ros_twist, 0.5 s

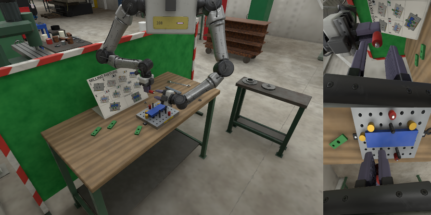R 199 -145 1096, 0 0 -100, -87 50 0, 9. L 243 -71 1092, -50 -86 0, 30 -18 -94, 34. Base. Camera 1330 36 1739, -82 -6 -57, -7 100 -1

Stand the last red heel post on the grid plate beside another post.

right_twist: {linear: {x: 0.000, y: 0.000, z: 0.000}, angular: {x: 0.00, y: 0.00, z: 0.00}}
right_gripper: {position: 0.000}
left_twist: {linear: {x: -0.002, y: -0.002, z: -0.001}, angular: {x: 0.00, y: 0.00, z: 0.00}}
left_gripper: {position: 0.034}
cmd_vel: {linear: {x: -0.004, y: 0.003}, angular: {z: -0.002}}
